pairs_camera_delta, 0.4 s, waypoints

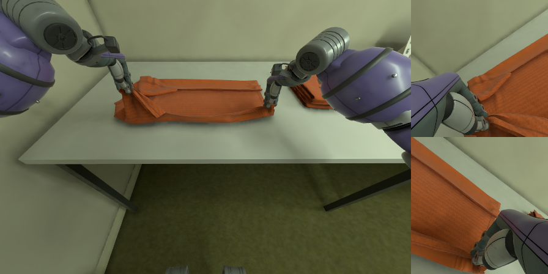R 230 -121 506, 0 69 72, 0 -72 69, 0, tips 15 43 125, 22 50 126, 7 51 126, -13 47 121. L -242 -154 427, -2 56 83, 8 82 -56, 0, tips 16 -38 126, 21 -52 126, 6 -51 125, -13 -47 122. Base. Head 0 49. Camera 1164, 0 -66 -75

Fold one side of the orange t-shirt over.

R: position x=+1 y=-14 z=+11 rotation rx=-1.8 ry=+0.3 rz=-0.1 thumb thumb_x=+6 thumb_y=+40 thumb_z=-24 index index_x=-4 index_y=-25 index_z=-13 middle middle_x=-2 middle_y=-13 middle_z=-8 ring ring_x=+0 ring_y=+0 ring_z=+0 | L: position x=+0 y=-42 z=+36 rotation rx=+0.6 ry=+5.6 rz=+6.4 thumb thumb_x=+5 thumb_y=-44 thumb_z=-25 index index_x=-3 index_y=+27 index_z=-14 middle middle_x=-2 middle_y=+12 middle_z=-7 ring ring_x=+0 ring_y=-1 ring_z=+0 | head pan=+0.0 tilt=-0.1
